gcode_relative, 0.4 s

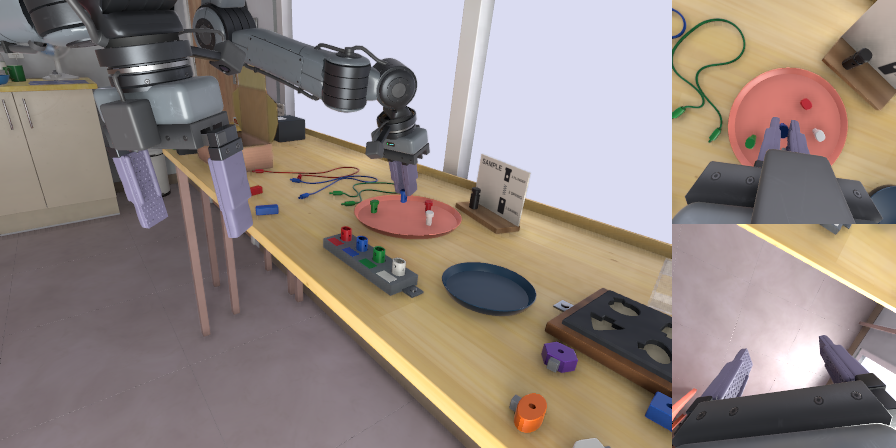R 386 39 164, 2 12 -99, 82 56 8, 94. L 212 493 64, -6 32 -94, 98 19 0, 14. Base. Camera 752 -43 312, -75 52 -41, 56 83 1

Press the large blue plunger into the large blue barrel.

T2 G91 G1 X24.5 Y-43.0 Z5.1 A-0.3 B-0.2 C-26.2 S0.5
